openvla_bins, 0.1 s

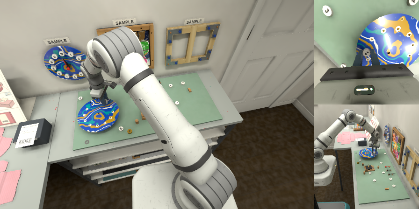R -291 -22 861, 0 60 80, -15 79 -59, 23. Base. Head -7 53. Camera 748, 0 -60 -80

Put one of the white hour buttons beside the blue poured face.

128 129 129 128 128 128 0 128 128 128 128 128
